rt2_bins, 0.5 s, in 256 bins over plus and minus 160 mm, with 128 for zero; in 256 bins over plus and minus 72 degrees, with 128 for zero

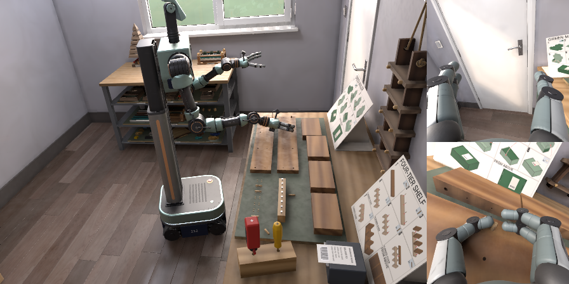R 656 -298 857, 93 -18 -32, -4 -91 40, 12, tips 0 -15 129, 12 13 130, -12 14 130. L 588 269 1088, 100 -3 1, -2 -97 -24, 126, tips 0 75 145, 12 -74 147, -12 -74 147. Base. Camera 181 -1912 1784, 1 86 -51, 99 -7 -10

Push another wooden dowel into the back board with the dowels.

0 128 129 133 128 128 128 230 128 128 128 128 128 128 128 128 128 128 128 128 128 128 128 0 128 128 128 128 128 128 128 128 128 128 128 128
